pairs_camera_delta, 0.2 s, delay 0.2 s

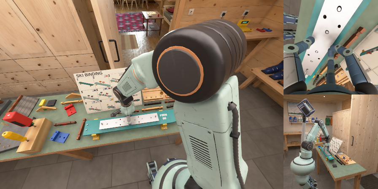R -83 140 654, 1 63 78, -15 -77 62, 28, tips 0 -55 147, 6 3 146, -4 3 147. Base. Head -9 52. Camera 678, 0 -62 -78

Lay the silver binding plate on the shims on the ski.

position x=+0 y=+1 z=+1 grip=-9 thumb thumb_x=+0 thumb_y=+6 thumb_z=+0 index index_x=+15 index_y=+9 index_z=-1 middle middle_x=-15 middle_y=+8 middle_z=-1 | base forward=+0 left=+0 turn_left=+0.0
